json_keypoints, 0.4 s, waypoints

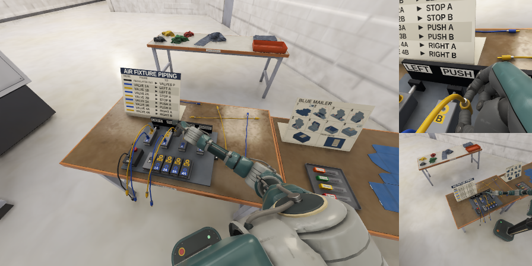R 650 -94 955, 41 58 -71, 82 -57 1, 2, tips 16 34 107, 18 59 109, 6 43 66, -10 40 60, -20 37 55. Base. Head -23 50. Camera 124 -33 1562, 59 -25 -77, -39 -92 0
{"arm": {"points": [600.8, -163.0, 1039.9, 640.7, -87.6, 954.7, 658.7, -100.1, 954.9], "thumb": [15.9, 34.3, 106.5], "index": [18.5, 58.8, 108.9], "middle": [6.5, 43.5, 66.0], "ring": [-10.0, 39.7, 60.2], "little": [-19.8, 37.2, 55.3]}, "base": [0.0, 0.0, 0.000], "head": [-0.398, 0.880]}

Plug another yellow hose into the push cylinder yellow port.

{"arm": {"points": [600.8, -163.0, 1039.8, 641.4, -88.1, 954.7, 657.8, -99.6, 954.8], "thumb": [20.2, 57.5, 91.1], "index": [23.6, 35.4, 91.0], "middle": [6.5, 43.5, 65.9], "ring": [-9.9, 39.9, 59.9], "little": [-18.6, 37.2, 55.3]}, "base": [0.2, 0.1, 0.000], "head": [-0.397, 0.878]}
